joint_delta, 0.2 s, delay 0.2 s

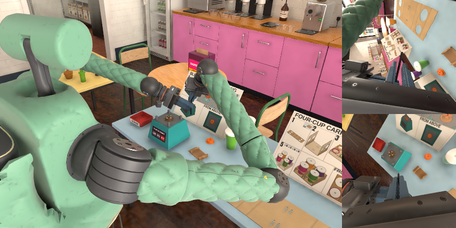R joints 59 28 -48 114 -108 93 30, 720 17 345, 16 48 -86, 67 -70 -26, 4. L joints 92 51 -103 127 -136 17 -68, 683 -4 324, 39 -83 -40, 16 49 -86, 15. Torso joints 711. Base. Camera -211 -656 946, 65 56 -51, 65 -76 -1

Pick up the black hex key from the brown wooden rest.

R501500500499501501500496 L504505497504503499497513 B500500500
